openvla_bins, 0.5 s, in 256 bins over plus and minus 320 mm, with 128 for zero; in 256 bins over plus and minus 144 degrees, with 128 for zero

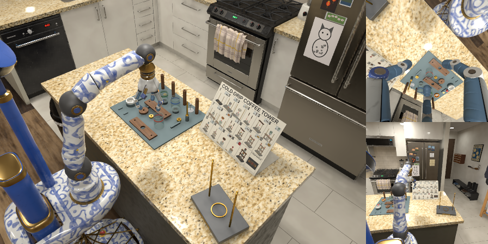R -143 -77 1275, -1 73 69, -80 -42 44, 71, tips 0 -43 146, 38 22 146, -38 22 146. Base. Camera 1163, 0 -73 -68

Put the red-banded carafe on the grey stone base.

128 128 138 128 128 128 128 128 128 128 128 128 128 128 128 128 128 128 128
